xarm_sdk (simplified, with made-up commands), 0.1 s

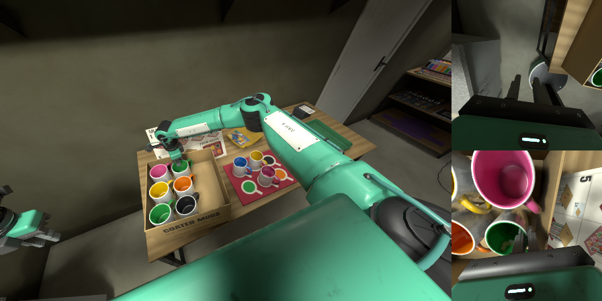R 649 23 186, 0 0 -100, 99 16 0, 6. L 408 405 311, 0 0 -100, 1 -100 0, 26. Base. Head -22 48. Camera 129 -27 799, 62 -25 -74, -37 -93 0
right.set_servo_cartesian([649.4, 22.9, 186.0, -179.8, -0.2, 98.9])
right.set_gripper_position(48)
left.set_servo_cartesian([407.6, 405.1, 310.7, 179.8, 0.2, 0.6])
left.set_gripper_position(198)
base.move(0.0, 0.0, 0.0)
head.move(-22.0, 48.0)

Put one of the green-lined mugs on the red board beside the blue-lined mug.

right.set_servo_cartesian([649.2, 23.4, 194.8, -180.4, -0.3, 98.4])
right.set_gripper_position(2)
left.set_servo_cartesian([407.8, 405.1, 310.6, 179.8, 0.2, 0.6])
base.move(0.0, 0.1, 0.0)
